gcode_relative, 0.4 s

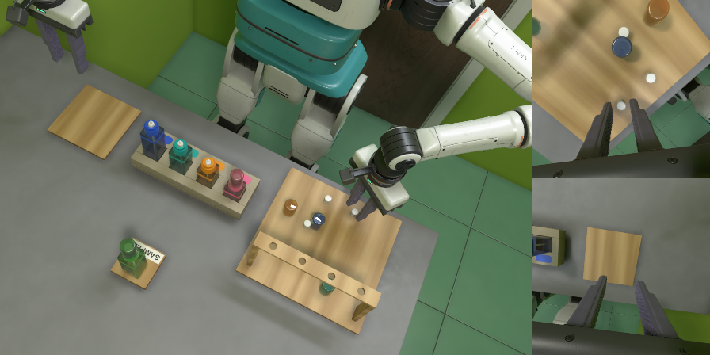R 433 -324 188, 0 0 -100, 6 -100 0, 47. L 325 323 42, 0 0 -100, -55 -84 0, 28. Base. Camera 869 256 1008, -46 -13 -88, -49 86 13

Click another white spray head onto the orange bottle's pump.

T2 G91 G1 X-1.0 Y1.1 Z-16.9
